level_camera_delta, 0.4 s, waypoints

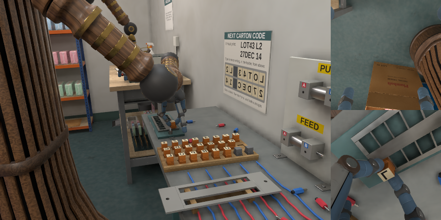R 14 402 1107, 0 100 -1, 92 0 40, 17, tips 0 -18 179, 118 0 176, -1 19 178, -118 0 176. L -213 248 1605, 0 100 0, 93 0 -37, 195, tips 0 110 179, 110 0 179, 0 -110 179, -110 0 179. Base. Camera 1271, -1 30 96, 100 5 0

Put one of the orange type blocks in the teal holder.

R500507500500500500485t500505497i500500500m499494497r501500500 L500500500 B500500500
